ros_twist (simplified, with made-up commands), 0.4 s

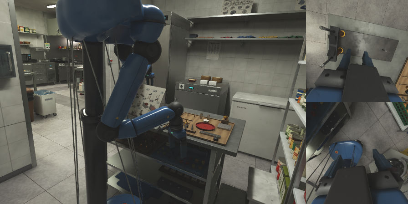R 270 -217 918, 15 0 -99, 8 -100 1, 94. L 490 775 1083, 21 16 -96, 60 -80 0, 38. Base. Camera -168 -904 1383, 37 89 -26, 93 -37 5

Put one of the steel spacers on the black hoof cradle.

right_twist: {linear: {x: 0.000, y: 0.000, z: 0.000}, angular: {x: 0.00, y: 0.00, z: 0.00}}
right_gripper: {position: 0.094}
left_twist: {linear: {x: 0.000, y: 0.000, z: 0.000}, angular: {x: 0.00, y: 0.00, z: 0.00}}
left_gripper: {position: 0.038}
cmd_vel: {linear: {x: 0.089, y: -0.130}, angular: {z: 0.011}}
